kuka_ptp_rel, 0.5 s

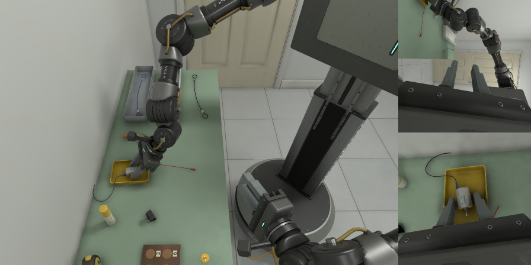R joints 63 34 -100 70 -36 -48 -35, 655 -372 24, 55 -34 -77, -53 -85 0, 38. L joints 67 15 -71 49 -69 55 -91, 553 -1 262, -36 -92 -16, -29 -5 96, 30. Torso joints 851. Camera 851 139 815, -46 -45 -76, -70 71 0

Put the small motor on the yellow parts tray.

R: PTP_REL {A1 2.96, A2 4.45, A3 9.07, A4 15.09, A5 -20.51, A6 -7.37, A7 11.96}
L: PTP_REL {A1 0.04, A2 -0.02, A3 -0.10, A4 -0.09, A5 0.01, A6 0.11, A7 -0.04}
